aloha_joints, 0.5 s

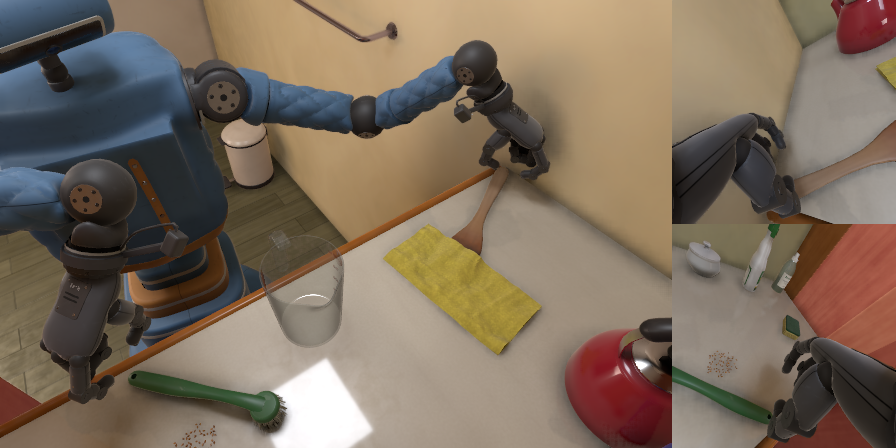R joints 126 -2 -99 76 -95 106 -61, 573 12 108, 0 1 -100, 69 -73 -1, 24, tips 17 19 108, 26 74 109, 6 44 75, -13 40 67. L joints 25 64 35 90 39 -99 18, 439 715 55, 0 0 -100, -70 -71 0, 23, tips 18 -19 107, 26 -74 109, 6 -44 75, -13 -40 67. Torso joints 231. Camera 897 199 602, -64 22 -74, 38 92 -5
[0.439, 1.118, 0.616, 1.571, 0.675, -1.733, 0.310, 0.24, 0.018, -0.019, 0.107, 0.026, -0.074, 0.109, 0.006, -0.044, 0.075, -0.013, -0.040, 0.067, 2.207, -0.037, -1.723, 1.330, -1.660, 1.852, -1.072, 0.25, 0.017, 0.019, 0.108, 0.026, 0.074, 0.109, 0.006, 0.044, 0.075, -0.013, 0.040, 0.067, 0.231]

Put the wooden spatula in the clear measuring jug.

[0.401, 1.079, 0.641, 1.585, 0.650, -1.709, 0.302, 0.25, 0.017, -0.019, 0.107, 0.026, -0.074, 0.109, 0.006, -0.044, 0.075, -0.013, -0.040, 0.067, 2.208, -0.037, -1.722, 1.331, -1.659, 1.853, -1.072, 0.25, 0.017, 0.019, 0.107, 0.027, 0.074, 0.109, 0.006, 0.044, 0.075, -0.013, 0.040, 0.067, 0.231]
